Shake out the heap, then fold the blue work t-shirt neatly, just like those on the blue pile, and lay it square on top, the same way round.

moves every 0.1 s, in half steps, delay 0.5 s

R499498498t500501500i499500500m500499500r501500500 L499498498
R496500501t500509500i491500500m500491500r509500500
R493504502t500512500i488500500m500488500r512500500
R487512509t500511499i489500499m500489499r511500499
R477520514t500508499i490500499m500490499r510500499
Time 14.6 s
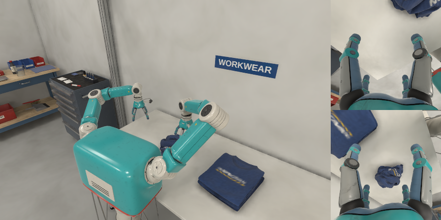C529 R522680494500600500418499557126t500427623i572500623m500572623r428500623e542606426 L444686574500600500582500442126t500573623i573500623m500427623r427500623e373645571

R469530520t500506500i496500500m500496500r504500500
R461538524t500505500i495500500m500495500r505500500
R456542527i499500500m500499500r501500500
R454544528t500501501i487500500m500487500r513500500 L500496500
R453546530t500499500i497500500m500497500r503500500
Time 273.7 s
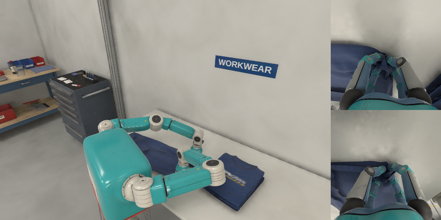C529 R514750479493600505402494482008t500491624i514500624m500513624r484500625e544671414 L540750519493600505598506518014t500507624i514500625m500480624r482500624e476677533

Rt500518490i478500485m500474485r523500487
Rt500525483i469500474m500465474r532500477 Lr508500499
Rt500525481i468500473m500463470r533500475 Lt500490494i484500492m500513494r515500491
Ri470500474r532500476 Lt500482488i473500482m500525486r526500481
Rm500464471 Lt500476482i465500473m500533478r533500471
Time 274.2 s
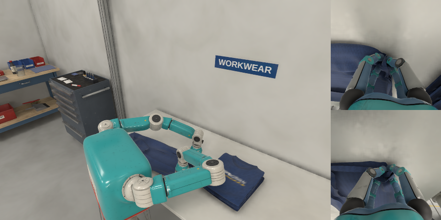C529 R514750479493600505402494482006t500493624i510500625m500512625r483500624e544671414 L539750519493600505598506518014t500507624i514500625m500479623r488500624e475676534

Li466500474m500529481r530500474
hold
hold
R500498500 L499500502
R500496500 L500498500
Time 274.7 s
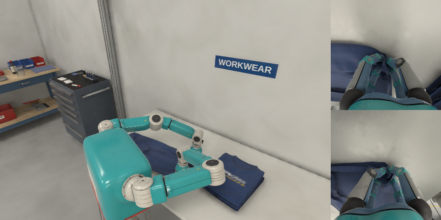C529 R514750479493600505402494482002t500495624i507500623m500510624r487500623e544671414 L539750519493600505598506518008t500505623i512500623m500483621r494500623e475676534

R500490500 L500492500
R501482498 L500484500
R501476498 L500476500
R499474498 L500472500
R499472498 L501472498
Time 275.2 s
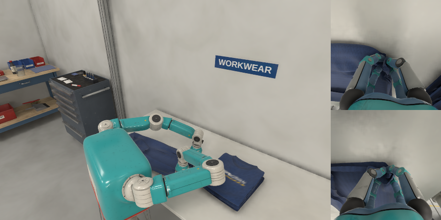C529 R514750480493600505402494482002t500495624i507500623m500510624r487500623e544671414 L539750520493600505598506518007t500505623i512500623m500484621r494500623e475676534

R501472498 L501472498
R501472498 L501472498
R501472498 L501472498
R501472498 L501472498
R501472498 L501472498
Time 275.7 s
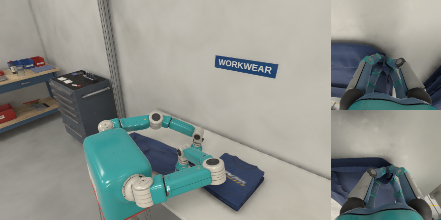C529 R514745479493600505402494482002t500495624i507500623m500510624r487500623e544669413 L540745520493600505598506518007t500505623i511500623m500485621r494500623e475674534

R501474498 L500474500
R501478498 L500478500
R499484498 L498482499
R498488499 L498488499
hold
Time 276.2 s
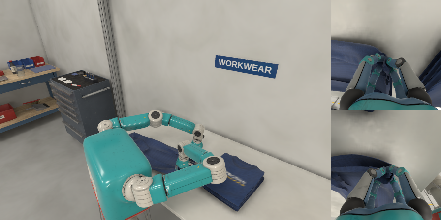C529 R515738479493600505402494482002t500495624i507500623m500510624r487500623e544665412 L540738519493600505598506518007t500505623i511500623m500485621r494500623e475670534

hold
hold
hold
hold
hold
